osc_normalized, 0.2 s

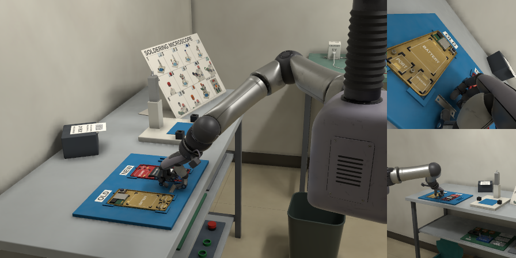R 514 -76 9, 0 0 -100, 99 16 0, 12, tips 14 22 91, 15 56 92, 6 37 62, -8 34 55. Camera -53 769 586, 47 -80 -37, -87 -49 -4

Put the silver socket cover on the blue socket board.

[0.000, 0.000, 0.000, 0.000, 0.000, 0.000, 0.76, 0.000, 0.016, 0.000, 0.000, -0.016, 0.000, 0.000, 0.000, 0.000, 0.000, 0.000, 0.000]
